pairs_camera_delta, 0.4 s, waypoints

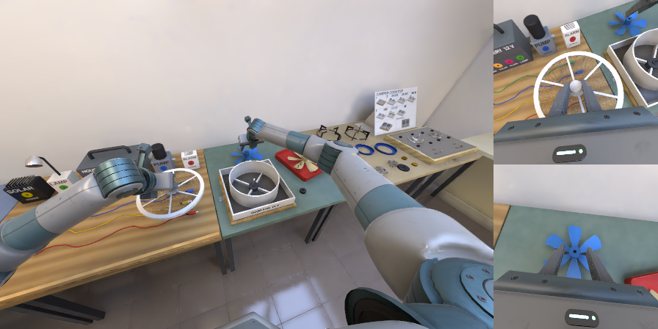R 2 -99 968, -17 22 96, 96 -17 20, 54. L -284 78 603, -6 19 98, 100 -6 7, 31. Camera 609, 0 -76 -65

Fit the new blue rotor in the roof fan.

R: position x=-2 y=+26 z=+33 | L: position x=+0 y=+0 z=+0 grip=-10
